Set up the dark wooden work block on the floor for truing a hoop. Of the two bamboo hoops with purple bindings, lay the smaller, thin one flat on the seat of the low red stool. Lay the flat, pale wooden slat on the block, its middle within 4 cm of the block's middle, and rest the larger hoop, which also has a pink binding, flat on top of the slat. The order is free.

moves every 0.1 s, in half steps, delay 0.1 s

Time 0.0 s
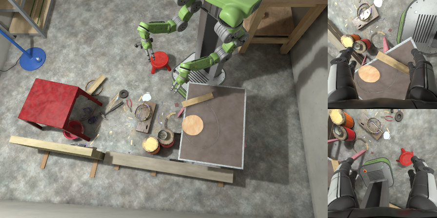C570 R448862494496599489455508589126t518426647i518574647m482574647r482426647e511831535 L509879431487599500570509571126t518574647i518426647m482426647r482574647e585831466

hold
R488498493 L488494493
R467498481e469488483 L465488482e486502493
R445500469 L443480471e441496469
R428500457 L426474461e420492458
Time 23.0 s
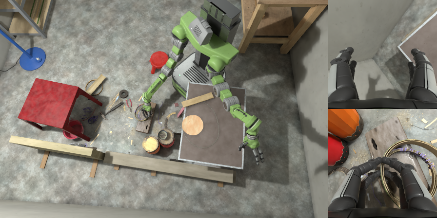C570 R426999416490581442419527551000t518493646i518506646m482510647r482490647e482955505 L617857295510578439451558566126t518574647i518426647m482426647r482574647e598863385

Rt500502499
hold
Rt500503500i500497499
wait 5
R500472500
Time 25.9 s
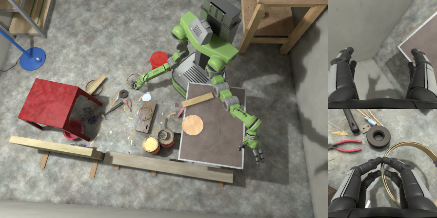C570 R389999499439579493478491597000t518493646i518506646m482511647r482491646e496962530 L617857295510578439451558566126t518574647i518426647m482426647r482574647e598863385

R484560541
R493552520
R496540508
R500522502
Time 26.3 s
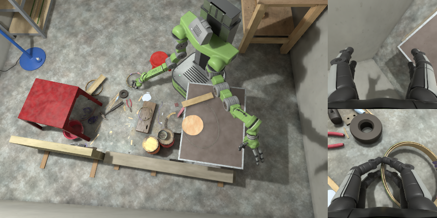C570 R385999508438579494479491597000t518493646i518506646m482511647r482491646e491963530 L617857295510578439451558566126t518574647i518426647m482426647r482574647e598863385

hold
hold
hold
hold
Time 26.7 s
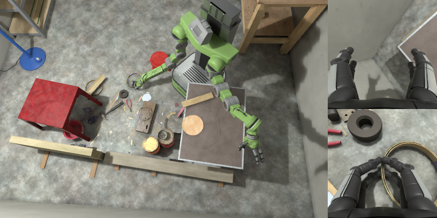C570 R385999508438578494479491597000t518493646i518506646m482511647r482491646e489963530 L617857295510578439451558566126t518574647i518426647m482426647r482574647e598863385

hold
R498502500
hold
R500500500
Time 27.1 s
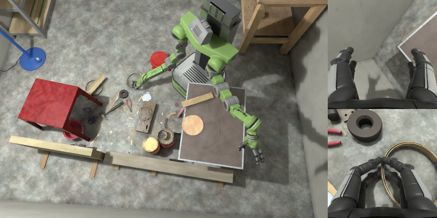C570 R385999508438578494479491597000t518493646i518506646m482511647r482491646e489963530 L617857295510578439451558566126t518574647i518426647m482426647r482574647e598863385

hold
hold
Ri500497499m500489496r500510496
R500498500t500501500i500499500m500496499r500503499
R500496500t500499500i500501500m500501500r500499500
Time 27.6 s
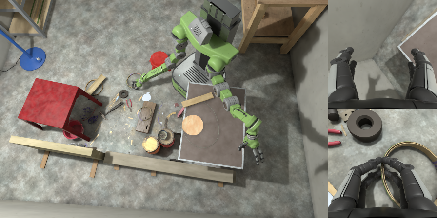C570 R385999508438578494479491597000t518493646i518506646m482511647r482491646e489963530 L617857295510578439451558566126t518574647i518426647m482426647r482574647e598863385

R500490500t500498500i500501500r500499500
R500470500t500498500i500502500m500502500r500498500
R504448494t500497500i500503500r500498500
R513434473t500494500i500507500m500505499r500494500
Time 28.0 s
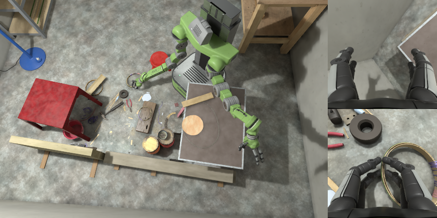C570 R385999508438578494479491597001t518491646i518508646m482513647r482488647e491963530 L617857295510578439451558566126t518574647i518426647m482426647r482574647e598863385

R526432451t500488500i500513500m500510499r500489500
R535440430500498500500t500487500i500514500m500511499r500489500
R540452418500494500500t500491500m500507500
R544466412498486498500
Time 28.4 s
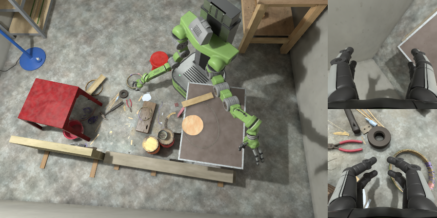C570 R391999496438578493478491597026t518478646i518520646m482522646r482478647e498962530 L617857295510578439451558565126t518574647i518426647m482426647r482574647e598863385

R546478408498478496500
R548490406498470496500
R548496406496464498500
R550500406494462496500
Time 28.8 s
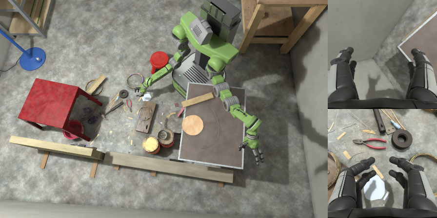C570 R401999476442579482461492592031t518476646i518524646m482524647r482476647e501962529 L617857295510578439451558566126t518574647i518426647m482426647r482574647e598863385

R548500408494462496500
R548500406494462496500
R550500406496462496500
R548498406496462496500
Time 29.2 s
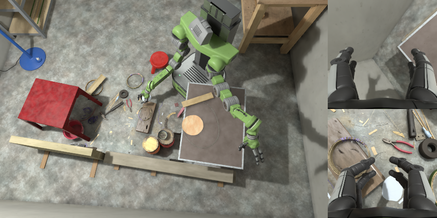C570 R410999457449579467440495580031t518476646i518524646m482524647r482476647e500961527 L617857295510578439451558566126t518574647i518426647m482426647r482574647e598863385

R548500406494462496500
R548502406494466496500
R546506408496470496500
R542510416498480498500
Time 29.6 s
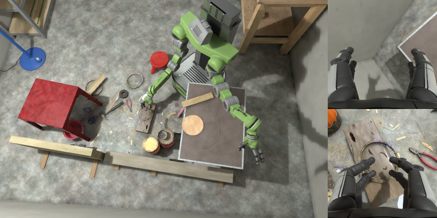C570 R421999436461579453421498561031t518476646i518524646m482524647r482476647e497960521 L617857295510578439451558566126t518574647i518426647m482426647r482574647e598863385

R539512426498488498500
R533514438
R524510453
R515506475
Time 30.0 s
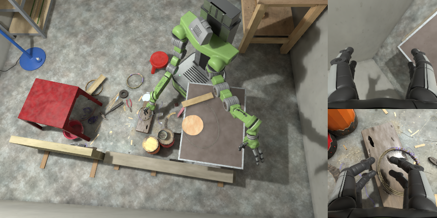C570 R430999419467579448415500553031t518476646i518524646m482524647r482476647e494958512 L617857295510578439451558566126t518574647i518426647m482426647r482574647e598863385

R506500492
hold
hold
R500500500
R498504498
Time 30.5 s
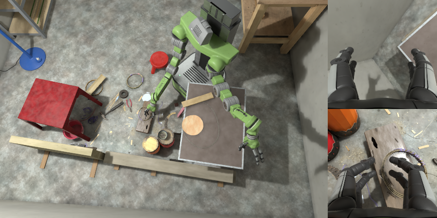C570 R431999417468579448415500553031t518476646i518524646m482524647r482476647e493958510 L617857295510578439451558566126t518574647i518426647m482426647r482574647e598863385

R498506496
R498508496
R498508496
R496508496
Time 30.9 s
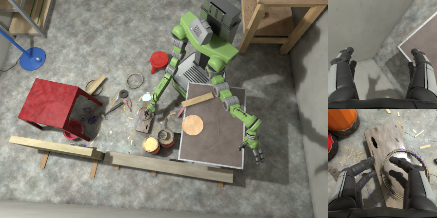C570 R430999416468579448415500553031t518476646i518524646m482524647r482476647e493958509 L617857295510578439451558566126t518574647i518426647m482426647r482574647e598863385

R498510498
R498510500
R498508498
R500510500
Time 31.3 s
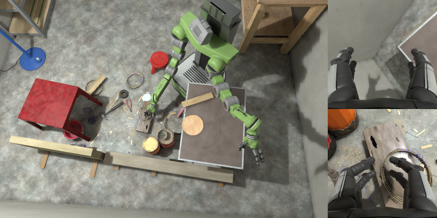C570 R430999415468579448415500553031t518476646i518524646m482524647r482476647e491957507 L617857295510578439451558566126t518574647i518426647m482426647r482574647e598863385

R500510500
R500508500
R500506500
R500508502
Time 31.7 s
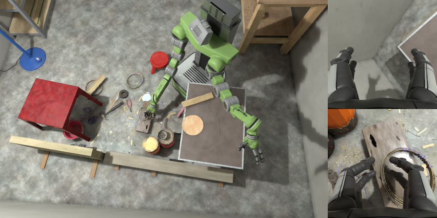C570 R430999415468579448415500553031t518476646i518524646m482524647r482476647e491957506 L617857295510578439451558566126t518574647i518426647m482426647r482574647e598863385

R500506500
R500506500
R500504500
R500504500
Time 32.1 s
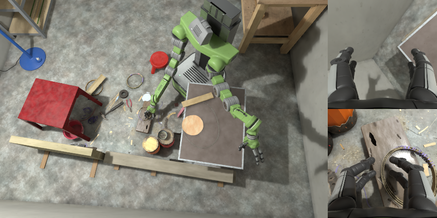C570 R430999415468579448415500553031t518476646i518524646m482524647r482476647e490957506 L617857295510578439451558566126t518574647i518426647m482426647r482574647e598863385

R500504500
R500508502
R500510502m500501500
R500498502
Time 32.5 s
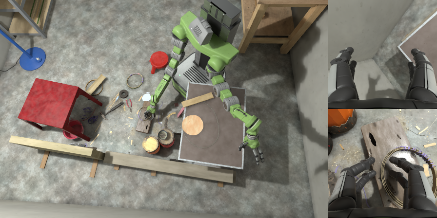C570 R429999415468579448415500553031t518476646i518524646m482523646r482476646e490957505 L617857295510578439451558566126t518574647i518426647m482426647r482574647e598863385

R502498502
hold
hold
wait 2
R500498502498500500500t500503500i500497500m500497500r500503500
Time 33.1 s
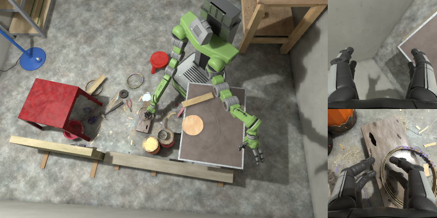C570 R430999415468579448415500553031t518476646i518524646m482524646r482476646e490957505 L617857295510578439451558566126t518574647i518426647m482426647r482574647e598863385

Rt500505500i500496500m500496500r500504500
Rm500496500r500505500
Rt500504500i500496500m500496500r500504500
Rt500504500i500496500m500496500r500504500
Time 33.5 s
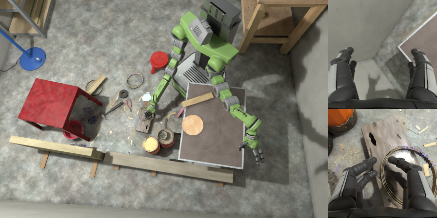C570 R430999415468579448415500553024t518480646i518521646m482521646r482480646e490957506 L617857295510578439451558566126t518574647i518426647m482426647r482574647e598863385

Rt500504500i500496500m500496500r500504500
Rt500504500i500496500m500496500r500504500
Rt500504500i500496500m500496500r500504500
R500496500t500504500i500496500m500496500r500504500
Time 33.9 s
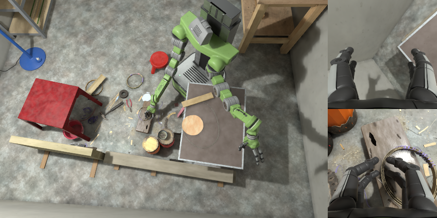C570 R430999415468579447415500553014t518486646i518516646m482516646r482485646e490957506 L617857295510578439451558566126t518574647i518426647m482426647r482574647e598863385

Rt500504500i500496500m500496500r500505500
Rt500504500i500496500m500496500r500505500
Rt500504500i500496500m500496500r500505500
Rt500504500i500496500m500496500r500505500
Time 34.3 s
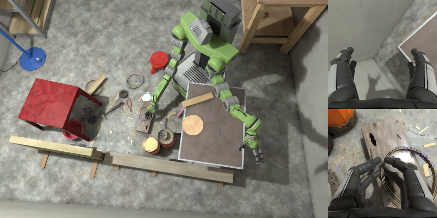C570 R430999415468579447415500553005t518491646i518511646m482512646r482489647e490957506 L617857295510578439451558566126t518574647i518426647m482426647r482574647e598863385

Rt500504500i500496500m500501500r500499500
Rm500485493r500513493
hold
hold
hold
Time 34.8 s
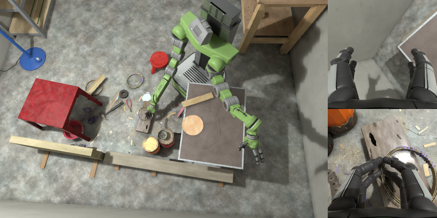C570 R430999415468579447415500553000t518494647i518508647m482510646r482491646e490957506 L617857295510578439451558566126t518574647i518426647m482426647r482574647e598863385

hold
Rr500512495
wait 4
R500496500 L500496502
R500490500e500490500 L500488502e500492500
R500480500e500480498 L500478504e500482500
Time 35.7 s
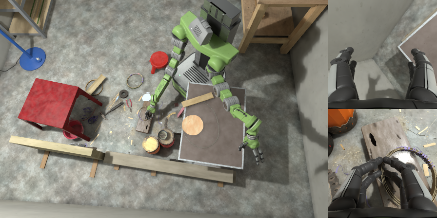C570 R430999415468579447415500553000t518494647i518508647m482510646r482491646e490957506 L617857295510578439451558566126t518574647i518426647m482426647r482574647e598863385

R500468500e500468498 L500468504e500472500
R500460500e500462500 L500460502e500464498
R500452500e502460502 L500452502e500454500
R500450502e502460502 L500448504e498448502
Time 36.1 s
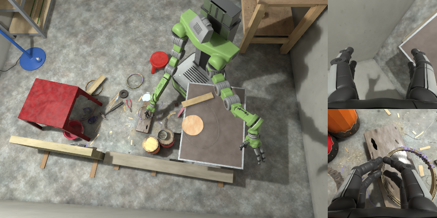C570 R430999415468579447415500553000t518494647i518508647m482510646r482491646e491951506 L617849295510578439451558566126t518574647i518426647m482426647r482574647e598857385

R500452502e502458502 L500450504e498452502
R500456500e500456498 L500454502e500458498
R500456500e500456498 L500454502e500458498
R500454500e500456498 L500454502e500456500
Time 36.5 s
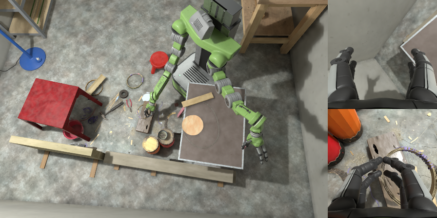C570 R430999415468579447415500553000t518494647i518508647m482510646r482491646e491942506 L617839295510578439451558566126t518574647i518426647m482426647r482574647e598846385

R500454502e500456500 L500454504e500458500
R500456500e500456498 L500456504e500458500
R500456500e500456498 L500454504e500456500
R500454500e500456500 L500454502e500456500
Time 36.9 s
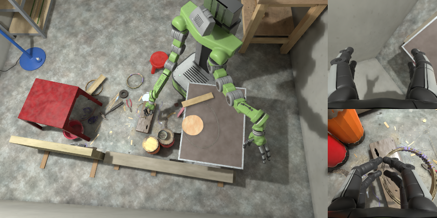C570 R430999415468579447415500553000t518494647i518508647m482510646r482491646e491933506 L617829295510578439451557566126t518574647i518426647m482426647r482574647e598836385

R500454502e500456500 L500452502e500458498
R500456502e500454498 L500454504e500458498
R500458500e500454498 L500456504e500460500
R500458500e500456498 L500458502e500460498
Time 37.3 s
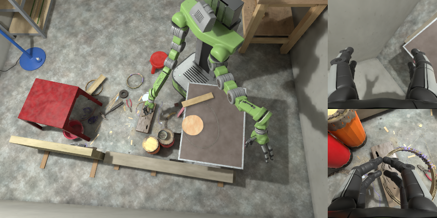C570 R430999415468579447415500553000t518494647i518508647m482510646r482491646e491923507 L617819295510578439451558566126t518574647i518426647m482426647r482574647e598827385

R500456500e500456500 L500454502e498458500
R500454502e500456500 L498454504e498458500
R500454502e500456500 L498454504e498458500
R500458502e500456498 L500456504e500458500
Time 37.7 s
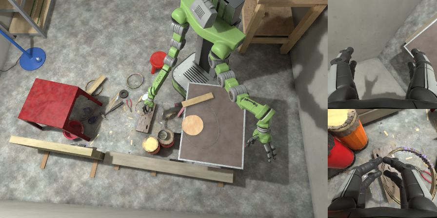C570 R430991415468579447415500553000t518494647i518508647m482510646r482491646e491914506 L617810295510578439451558566126t518574647i518426647m482426647r482574647e597817385

R500456500e500456498 L500456504e500458500
R500458500e500458498 L500460504e500464498
R500468500e498460496 L500466502e500472496
R500478502e498466494 L500478502e500482496
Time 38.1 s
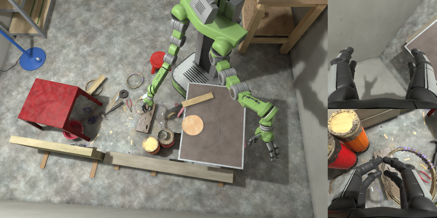C570 R430983415468579447415500553000t518494647i518508647m482510646r482491646e491904506 L617802295510578439451558565126t518574647i518426647m482426647r482574647e597808385

Re498482496 L500488502
L500494504
R500498500
hold
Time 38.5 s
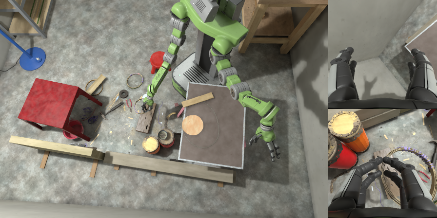C570 R430980415468579448415500553000t518494647i518508647m482510646r482491646e490900506 L617800295510578439451558566126t518574647i518426647m482426647r482574647e598806385

hold
R500498506500502500500
R495500526500506500500
R488504551500512502500
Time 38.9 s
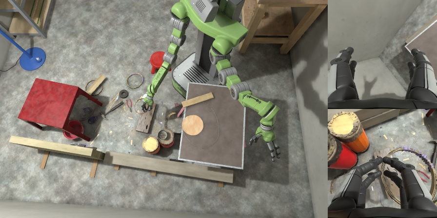C570 R429980416467579448416500554000t518494647i518508647m482510646r482491646e491900506 L617799295510578439451558566126t518574647i518426647m482426647r482574647e598806385

R481508575500518502500
R476508591500524500500
R475510599500526500500
R475512601500526500500
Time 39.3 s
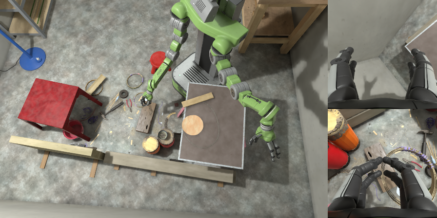C570 R425982433460579453425500566000t518494647i518508647m482510646r482491646e495903516 L617799295510578439451558566126t518574647i518426647m482426647r482574647e598806385

R473512603500526502500
R473512601500526502500
R475510601500526502500
R475512601502526500500
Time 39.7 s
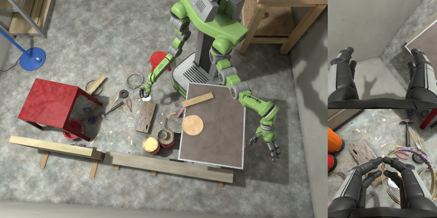C570 R419985456452579462438500579000t518494647i518508647m482510646r482491646e502906526 L617799295510578439451558566126t518574647i518426647m482426647r482574647e598806385

R473512601502528500500
R473512601502528502500
R475512601500526502500
R473512603500526502500
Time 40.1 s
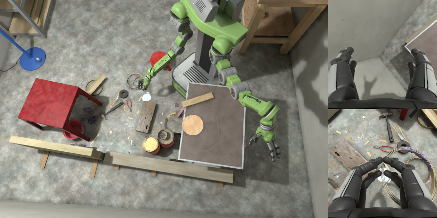C570 R414988478445579472455500589000t518494647i518508647m482510646r482491646e507906533 L617799295510578439451558566126t518574647i518426647m482426647r482574647e598806385

R473512601502526502500
R473512601502526500500
R475512603502528500500
R477514603502528502500
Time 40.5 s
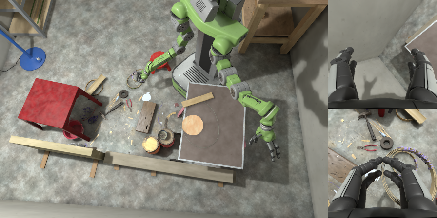C570 R408990501441579483473500596000t518494647i518508647m482510646r482491646e510907535 L617799295510578439451558566126t518574647i518426647m482426647r482574647e598806385

R487514605502530502500
R501514604502532500500
R519516599502536500500
R534518595502538502500
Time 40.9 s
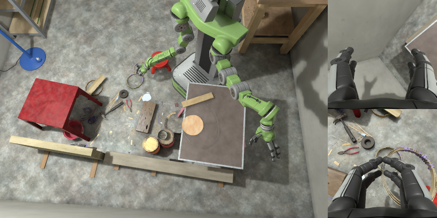C570 R406993521439579495492500600000t518494647i518508647m482510646r482491646e512907536 L617799295510578439451558566126t518574647i518426647m482426647r482574647e598806385

R550518590502538500500
R560516583502538500500
R564518581502538500500
R564518579502538502500
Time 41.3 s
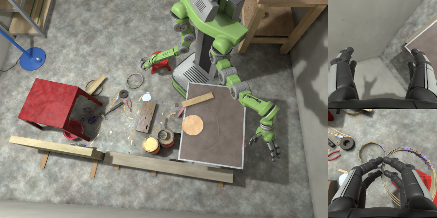C570 R419997542441579515523499597000t518494647i518508647m482510646r482491646e520907536 L617799295510578439451558566126t518574647i518426647m482426647r482574647e598806385

R564520579504538500500
R566522577504536500500
R567528569502528500500
R567538559502518500500
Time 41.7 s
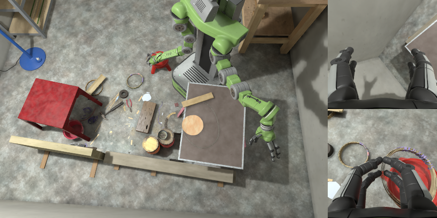C570 R433999559446579530548498588000t518494647i518508647m482510646r482491646e528907534 L617799295510578439451558566126t518574647i518426647m482426647r482574647e598806385

R558546543
R543548528
R523544517500502500500
R508538508
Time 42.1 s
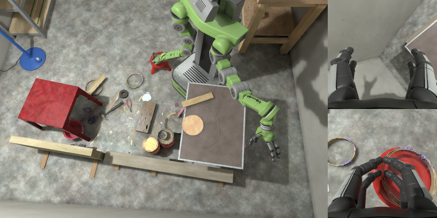C570 R444999567448578534552498585000t518494647i518508647m482510646r482491646e529907531 L617799295510578439451558566126t518574647i518426647m482426647r482574647e597806385

R502522502
hold
hold
hold
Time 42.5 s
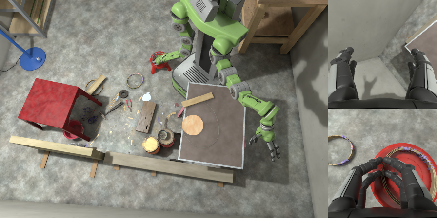C570 R445999568448578534553498585000t518494647i518508647m482510646r482491646e526909531 L617799295510578439451558566126t518574647i518426647m482426647r482574647e597806385

hold
hold
R500502502
hold
R500502502
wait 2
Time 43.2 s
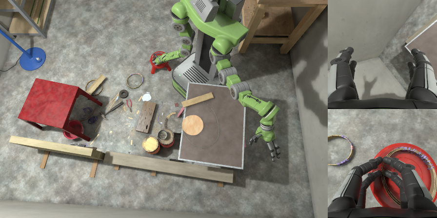C570 R445999568448579534553498585000t518494647i518508647m482510646r482491646e526909531 L617799295510578439451558566126t518574647i518426647m482426647r482574647e597806385

Rm500490496r500509497
R500498500t500501500i500499500m500496499r500503499
R500496500t500499500i500501500m500501500r500499500
R500492500t500498500i500502500m500501500
R498478500t500497500i500502500m500502500r500498500
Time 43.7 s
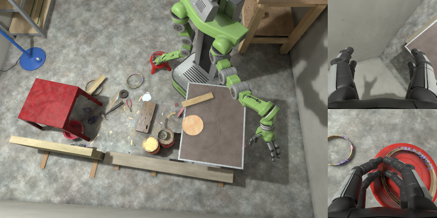C570 R445999568448579534553498585000t518494647i518509647m482511646r482490647e526909531 L617799295510578439451558566126t518574647i518426647m482426647r482574647e597806385

R494462498t500497500i500503500m500502500r500498500
R481454487t500493500i500506500m500506500r500494500
R469456475t500488500i500511500m500511500r500489500
R463464470t500486500i500512500m500513500r500487500
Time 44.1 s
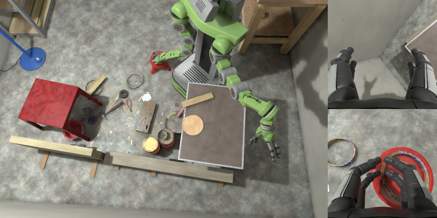C570 R444999567448579534553498585004t518491647i518511647m482513646r482488646e530907531 L617799295510578439451558565126t518574647i518426647m482426647r482574647e597806385

R463474472m500508500r500492500
R477486483m500503500
hold
Rm500499500
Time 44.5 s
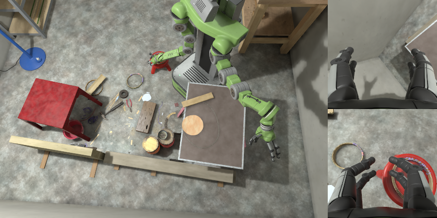C570 R436999561448578534553498585030t518477647i518523647m482525646r482476646e530907534 L617799295510578439451558566126t518574647i518426647m482426647r482574647e597806385

hold
hold
Rt500493502i500507502m500507502r500493502
Rt500477504i500523504m500523504r500477504
Rt500461502i500540502m500539502r500460502
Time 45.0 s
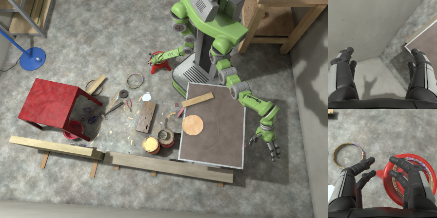C570 R436999561448579534553498585034t518475647i518525647m482525647r482475647e530907534 L617799295510578439451558566126t518574647i518426647m482426647r482574647e597806385

Rt500462499i500542498m500542498r500458498
Rt500472496i500530496m500530496r500470496
Ri500515496
Rt500494498
